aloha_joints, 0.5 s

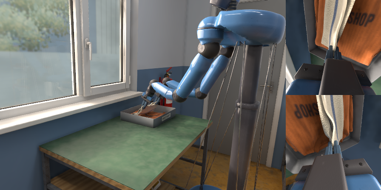R joints 3 19 89 1 -83 -93, 641 -235 118, 42 0 -91, 91 0 42, 7. L joints -27 29 73 -11 -80 -63, 645 -24 119, 42 0 -91, -91 0 -42, 7. Torso joints 725. Base. Camera -237 1344 546, 53 -82 -20, -84 -55 2
[-0.472, 0.512, 1.270, -0.199, -1.394, -1.102, 0.08, 0.044, 0.333, 1.551, 0.023, -1.452, -1.616, 0.08, 0.725, 0.000, 0.000, 0.000]

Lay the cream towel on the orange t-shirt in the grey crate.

[-0.512, 0.391, 1.290, -0.248, -1.266, -1.034, 0.04, 0.049, 0.194, 1.573, 0.027, -1.284, -1.625, 0.05, 0.725, 0.000, 0.000, 0.000]
